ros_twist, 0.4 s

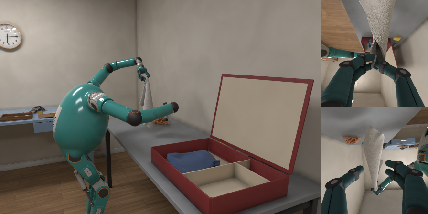R 485 -235 256, 2 96 -27, -100 2 1, 50, tips 0 -34 146, 12 33 147, -12 33 147. L 487 32 473, -1 -77 -64, 100 -2 1, 0, tips 0 6 142, 12 -7 144, -12 -8 144. Base. Camera -251 -1803 608, 42 89 -18, 90 -43 0

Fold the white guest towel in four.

right_twist: {linear: {x: 0.000, y: 0.000, z: 0.000}, angular: {x: 0.00, y: 0.00, z: 0.00}}
right_gripper: {position: 0.050}
right_thumb: {thumb_x: 0.000, thumb_y: 0.000, thumb_z: 0.000}
right_index: {index_x: 0.000, index_y: 0.000, index_z: 0.000}
right_middle: {middle_x: 0.000, middle_y: 0.000, middle_z: 0.000}
left_twist: {linear: {x: 0.000, y: 0.000, z: 0.000}, angular: {x: 0.00, y: 0.00, z: 0.00}}
left_gripper: {position: 0.000}
left_thumb: {thumb_x: 0.000, thumb_y: 0.000, thumb_z: 0.000}
left_index: {index_x: 0.000, index_y: 0.000, index_z: 0.000}
left_middle: {middle_x: 0.000, middle_y: 0.000, middle_z: 0.000}
cmd_vel: {linear: {x: 0.000, y: 0.000}, angular: {z: 0.000}}
